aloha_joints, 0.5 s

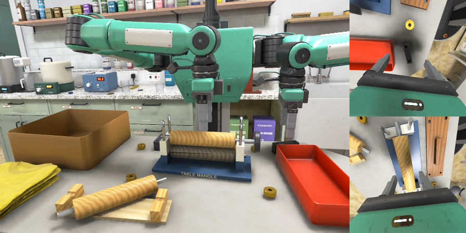R joints 104 19 -99 101 -77 84 -4, 527 -2 133, -1 0 -100, -99 11 1, 62. L joints 97 59 -97 133 -88 87 158, 419 233 83, -1 0 -100, -99 10 1, 97. Torso joints 608. Base. Camera 1138 32 334, -94 -18 -29, -17 98 -5
[1.699, 1.023, -1.696, 2.315, -1.529, 1.514, 2.756, 0.89, 1.820, 0.335, -1.722, 1.765, -1.342, 1.461, -0.062, 0.56, 0.608, 0.000, 0.000, 0.000]

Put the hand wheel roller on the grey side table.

[1.699, 1.024, -1.696, 2.315, -1.528, 1.514, 2.756, 0.89, 1.767, 0.331, -1.768, 1.772, -1.402, 1.408, -0.062, 0.44, 0.607, 0.000, 0.000, 0.000]
